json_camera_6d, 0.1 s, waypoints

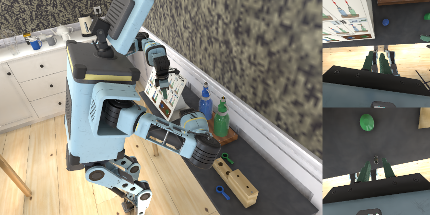R 149 205 1179, 11 79 60, 39 52 -76, 34. L 21 -67 1276, 11 78 62, 12 60 -79, 20. Base. Camera 941, -11 -79 -61
{"right": {"position": [0.149, 0.205, 1.179], "rotation": [0.912, -0.322, 0.253, 0.394, 0.518, -0.759], "gripper": 0.034}, "left": {"position": [0.021, -0.067, 1.276], "rotation": [0.987, -0.159, 0.033, 0.123, 0.603, -0.788], "gripper": 0.020}, "base": [0.000, 0.000, 0.000]}

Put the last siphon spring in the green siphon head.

{"right": {"position": [0.149, 0.207, 1.181], "rotation": [0.912, -0.325, 0.251, 0.393, 0.517, -0.760], "gripper": 0.034}, "left": {"position": [0.021, -0.068, 1.275], "rotation": [0.986, -0.162, 0.035, 0.127, 0.603, -0.788], "gripper": 0.020}, "base": [0.001, 0.000, 0.000]}
